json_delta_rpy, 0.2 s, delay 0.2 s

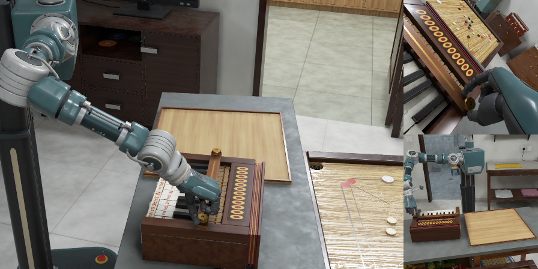R 417 -561 146, 1 -1 -100, 100 9 1, 7, tips 1 31 124, 29 62 126, 6 45 69, -10 42 62, -22 41 56. Base. Camera 259 -1616 960, 12 86 -49, 99 -13 2

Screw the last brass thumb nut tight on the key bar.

{"arm": {"grip": 0.00, "thumb": {"thumb_x": 4.5, "thumb_y": -0.3, "thumb_z": 0.9}, "index": {"index_x": -1.6, "index_y": -0.6, "index_z": -0.3}}}
